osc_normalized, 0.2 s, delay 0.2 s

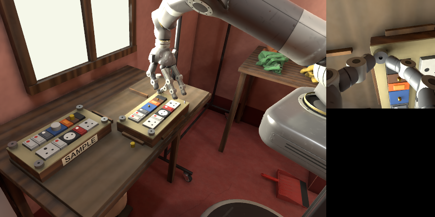R 632 87 98, -7 7 -99, -99 -12 6, 14, tips 0 -20 174, 30 110 168, 0 18 177, -30 110 168. Camera 4 662 566, 59 -57 -57, -66 -75 7

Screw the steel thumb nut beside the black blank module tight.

[0.002, 0.000, 0.003, 0.049, -0.054, 0.699, 0.65, 0.000, -0.018, 0.007, 0.000, 0.041, -0.028, 0.000, 0.008, 0.006, 0.000, 0.047, -0.033]
